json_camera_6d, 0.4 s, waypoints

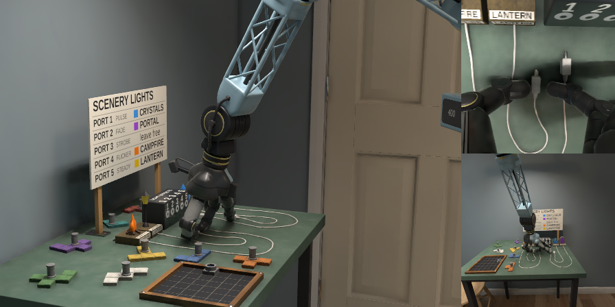R -79 184 1510, -25 91 33, 39 -22 89, 21, tips 0 -23 156, 30 125 157, 0 22 160, -30 125 157. Camera 465, 1 -98 -18
{"arm": {"position": [-0.079, 0.184, 1.510], "rotation": [-0.886, -0.350, 0.302, 0.392, -0.220, 0.893], "gripper": 0.021, "thumb": [0.000, -0.023, 0.156], "index": [0.030, 0.125, 0.157], "middle": [0.000, 0.022, 0.160], "ring": [-0.030, 0.125, 0.157]}}

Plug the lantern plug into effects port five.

{"arm": {"position": [-0.078, 0.188, 1.512], "rotation": [-0.888, -0.349, 0.300, 0.392, -0.230, 0.891], "gripper": 0.011, "thumb": [0.000, -0.020, 0.158], "index": [0.030, 0.126, 0.157], "middle": [0.000, 0.014, 0.160], "ring": [-0.030, 0.126, 0.157]}}
